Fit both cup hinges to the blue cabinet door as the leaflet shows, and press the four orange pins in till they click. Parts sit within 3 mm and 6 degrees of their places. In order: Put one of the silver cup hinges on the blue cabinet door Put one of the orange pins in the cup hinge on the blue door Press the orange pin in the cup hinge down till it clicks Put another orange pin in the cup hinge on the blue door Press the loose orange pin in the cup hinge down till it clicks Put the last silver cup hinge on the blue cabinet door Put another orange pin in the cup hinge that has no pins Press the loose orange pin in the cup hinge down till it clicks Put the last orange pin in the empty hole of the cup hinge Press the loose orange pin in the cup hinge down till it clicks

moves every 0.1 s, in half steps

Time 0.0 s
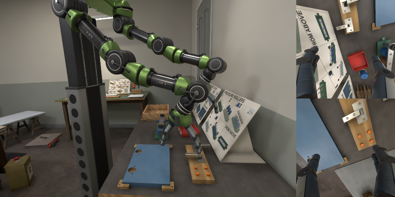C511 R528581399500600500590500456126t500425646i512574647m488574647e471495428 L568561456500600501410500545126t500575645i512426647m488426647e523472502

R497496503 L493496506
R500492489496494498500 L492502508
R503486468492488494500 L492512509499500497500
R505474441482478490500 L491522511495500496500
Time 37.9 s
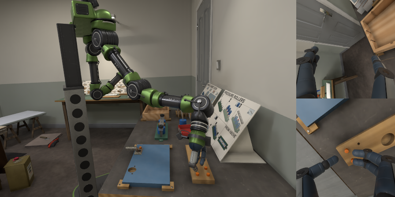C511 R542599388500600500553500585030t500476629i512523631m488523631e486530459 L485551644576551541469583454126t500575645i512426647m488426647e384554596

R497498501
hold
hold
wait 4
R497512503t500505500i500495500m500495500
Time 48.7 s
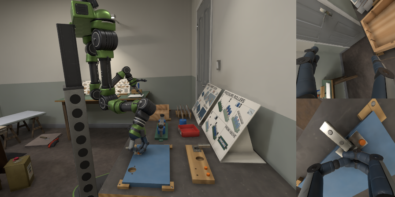C511 R483607433501600499573500568000t500501623i512502628m488502627e433554505 L485551645576551540469583453126t500575645i512426647m488426647e384554596

R496530500t500509494i500490494m500490495
Rt500509495i500490495
R497528501
hold
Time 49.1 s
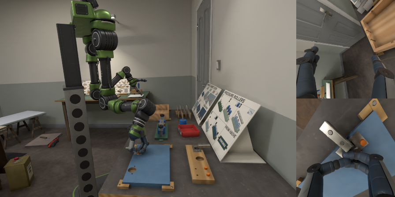C511 R483607433501600499573500568000t500502622i512501627m488501626e433554505 L485551645576551540469583453126t500575645i512426647m488426647e384554596

hold
R497518501
R497508501
R497498501501504498500
R497488501497508492500t500508496
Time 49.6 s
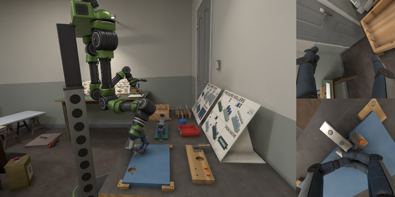C511 R483607433502600500574499567000t500501623i512501628m488501627e433554505 L485551644576551541469583453126t500575645i512426647m488426647e384554596

R502472501492516479500t500501499i500498498m500498499
R507456503485526463500t500486504i500512501m500512502
R517446505482536451500t500480505i500518502m500518503
R530446506483542443500m500516502
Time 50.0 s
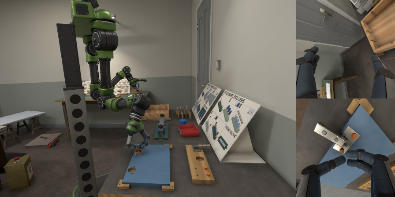C511 R486600434521597490582488556008t500487628i512512629m488513630e429553509 L485551644576551541469583454126t500575645i512426647m488426647e384554596

R543450505485546437500t500484503i500514502m500514502
R554458506491548435500t500491501
R560464506495548435500
R567470507502550435500m500502500
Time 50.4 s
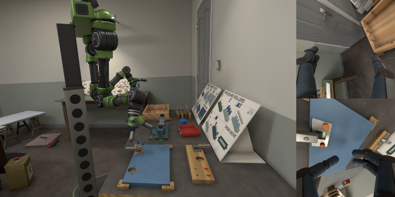C511 R496593434550583474585459534029t500476629i512523631m488523631e424552515 L485551644576551541469583454126t500575645i512426647m488426647e384554596

R571474506510550437500
R573478507516552437500
R577482507523552442500
R580484506530554445500
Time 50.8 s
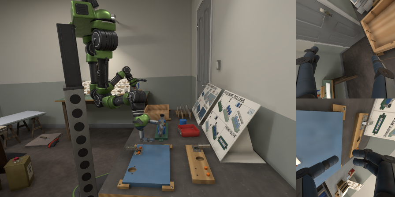C511 R509589435566565462571430504030t500476629i512523631m488523631e422552516 L485551644576551541469583453126t500575645i512426647m488426647e384554596

R585486506538554453500
R586488506545554461500
R589490505550554469500
R589492505553554477500
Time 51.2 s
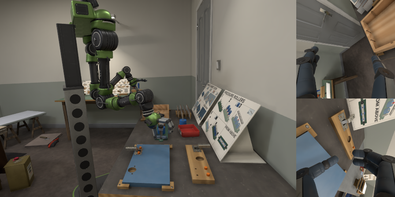C511 R524587436567560456548420465030t500476629i512523631m488523631e427553509 L485551644576551541469583453126t500575645i512426647m488426647e384554596

R589494505557554488500
R587496505561554495500
R585498504561554504500
R584500503560552513500
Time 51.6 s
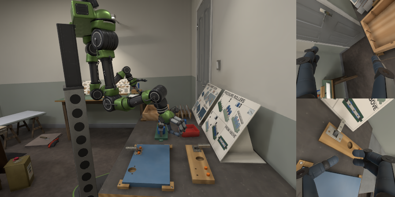C511 R539587437555573459529438427030t500476629i512523631m488523631e442554497 L485551644576551541469583454126t500575645i512426647m488426647e384554596

R581500504559552521500
R579502503558550527500
R575506502556548531500
R574512501554546536500
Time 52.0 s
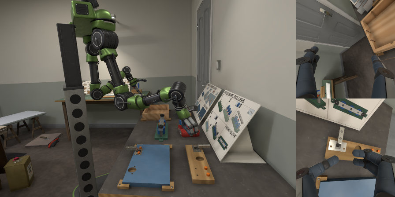C511 R552588438532591474511469406030t500476629i512523631m488523631e463550484 L485551644576551541469583454126t500575645i512426647m488426647e384554596

R567518500551546539500
R561522500547542542500
R546524500539534536500
R528522501529526530500
